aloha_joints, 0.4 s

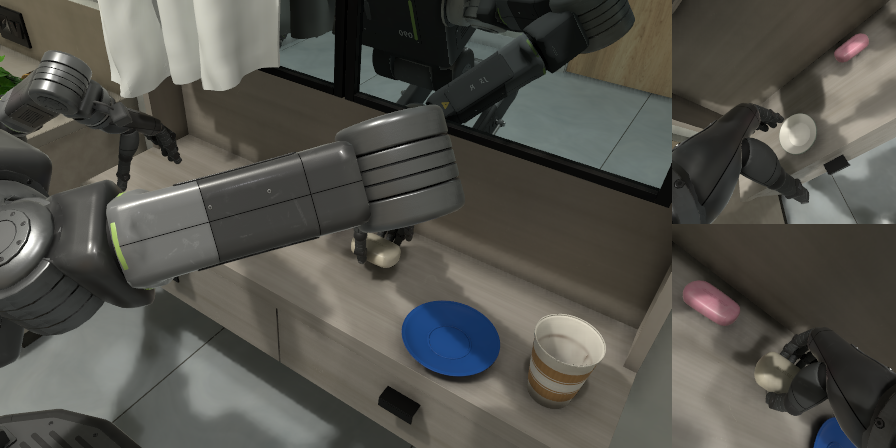R joints -38 133 38 106 52 -37 82, 643 -272 55, 0 0 -100, 100 0 0, 50, tips 16 13 124, 21 77 125, 4 77 125, -13 77 121, -28 90 109. L joints 81 32 -55 137 36 -115 72, 492 106 136, 0 0 -100, -100 0 0, 96, tips 15 12 123, 21 -106 124, 4 -106 125, -13 -107 122, -28 -104 102. Torso joints 30. Camera -18 -652 688, 65 45 -61, 59 -81 2
[1.415, 0.563, -0.952, 2.398, 0.633, -2.012, 1.258, 1.00, 0.015, 0.012, 0.123, 0.021, -0.106, 0.124, 0.004, -0.106, 0.125, -0.013, -0.107, 0.122, -0.028, -0.104, 0.102, -0.655, 2.317, 0.655, 1.846, 0.909, -0.649, 1.432, 0.52, 0.016, 0.013, 0.124, 0.021, 0.077, 0.125, 0.004, 0.077, 0.125, -0.013, 0.077, 0.121, -0.028, 0.090, 0.109, 0.030]

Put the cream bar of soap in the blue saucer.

[1.416, 0.563, -0.951, 2.397, 0.634, -2.013, 1.258, 1.00, 0.015, 0.012, 0.123, 0.021, -0.106, 0.124, 0.004, -0.106, 0.125, -0.013, -0.107, 0.122, -0.028, -0.104, 0.102, -0.488, 2.070, 0.474, 1.883, 0.965, -0.547, 1.170, 0.37, 0.016, 0.028, 0.123, 0.021, 0.068, 0.124, 0.004, 0.072, 0.124, -0.012, 0.074, 0.121, -0.028, 0.090, 0.109, 0.030]
